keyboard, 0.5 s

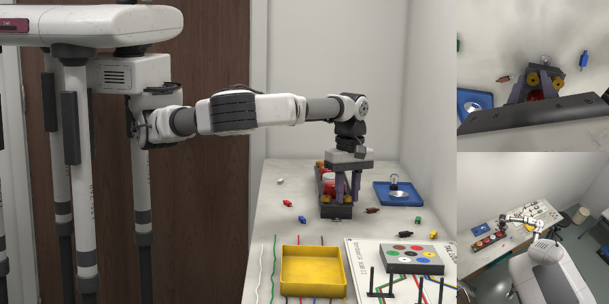R 290 476 1474, -1 100 -1, -94 -1 -33, 30. Base. Camera 1389, 0 24 97, 100 0 0

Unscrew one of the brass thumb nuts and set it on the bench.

> d1 r1 e25 x30
